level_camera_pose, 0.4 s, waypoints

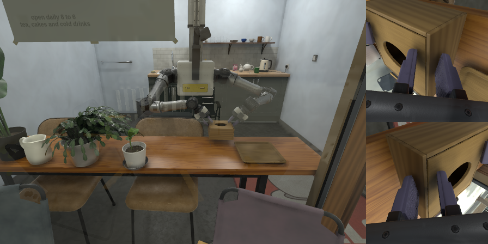R 173 479 1159, 65 75 -12, 76 -64 12, 28. L 325 479 1150, -66 75 -2, 73 64 -23, 28. Base. Camera 601, 0 38 93, 100 1 0
R543620540565575488576436512028 L581620538434575498573564477028 B500500500

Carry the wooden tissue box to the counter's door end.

R546619540568573489574433513025 L579620538431572499570567475025 B499630499
